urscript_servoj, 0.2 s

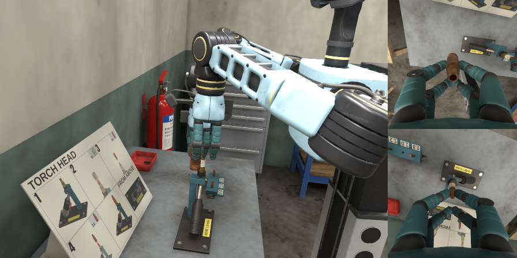R joints 111 11 -107 96 110 -76 -19, 411 30 234, 0 0 -100, -16 99 0, 4, tips 19 -10 130, 19 10 130, -19 4 128, -19 -6 128. L joints 106 63 -85 118 -75 103 -33, 401 236 325, 1 0 -100, 0 -100 0, 16, tips 18 17 130, 19 -15 130, -19 -5 130, -19 5 130. Torso joints 741. Base. Camera 435 858 602, -1 -94 -34, -100 -1 7
servoj([1.9374, 0.1845, -1.8627, 1.6731, 1.9160, -1.3220, -0.3354]) # right
rq_move(247) # right
set_thumb([0.019, -0.010, 0.130]) # right
set_index([0.019, 0.010, 0.130]) # right
set_middle([-0.019, 0.004, 0.128]) # right
set_ring([-0.019, -0.006, 0.128]) # right
servoj([1.8433, 1.1010, -1.4855, 2.0637, -1.3098, 1.7955, -0.5764]) # left
rq_move(219) # left
set_thumb([0.018, 0.017, 0.130]) # left
set_index([0.019, -0.015, 0.130]) # left
set_middle([-0.019, -0.005, 0.130]) # left
set_ring([-0.019, 0.005, 0.130]) # left
set_torso([0.741])
set_base([0.000, 0.000, 0.0000])

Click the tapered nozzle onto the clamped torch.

servoj([2.0035, 0.2073, -1.9276, 1.7197, 1.9658, -1.2670, 0.3194]) # right
rq_move(255) # right
set_thumb([0.019, 0.009, 0.121]) # right
set_index([0.019, -0.017, 0.114]) # right
set_middle([-0.019, -0.018, 0.114]) # right
set_ring([-0.019, 0.015, 0.115]) # right
servoj([1.8429, 1.1019, -1.4858, 2.0653, -1.3108, 1.7943, -0.5762]) # left
rq_move(253) # left
set_thumb([0.019, -0.011, 0.115]) # left
set_index([0.020, 0.026, 0.097]) # left
set_middle([-0.019, 0.035, 0.094]) # left
set_ring([-0.019, -0.035, 0.094]) # left
